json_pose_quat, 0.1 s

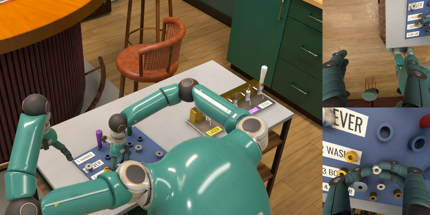R 429 104 7, 0 0 -100, 52 -86 0, 11, tips 0 -15 129, 12 12 131, -12 13 130. L 276 421 307, -1 -1 -100, 0 -100 1, 126, tips 0 75 145, 12 -74 147, -12 -74 147. Base. Camera -745 634 1335, 67 -41 -62, -50 -87 4
{"right": {"position": [0.429, 0.104, 0.007], "rotation": [0.000, -0.963, -0.268, -0.002], "gripper": 0.011, "thumb": [0.000, -0.015, 0.129], "index": [0.012, 0.012, 0.131], "middle": [-0.012, 0.013, 0.130]}, "left": {"position": [0.276, 0.421, 0.307], "rotation": [0.004, 1.000, 0.000, -0.003], "gripper": 0.126, "thumb": [0.000, 0.075, 0.145], "index": [0.012, -0.074, 0.147], "middle": [-0.012, -0.074, 0.147]}, "base": [0.000, 0.000, 0.000]}

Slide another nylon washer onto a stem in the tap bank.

{"right": {"position": [0.429, 0.104, 0.013], "gripper": 0.000, "thumb": [0.000, -0.013, 0.128], "index": [0.012, 0.010, 0.130], "middle": [-0.012, 0.011, 0.129]}}
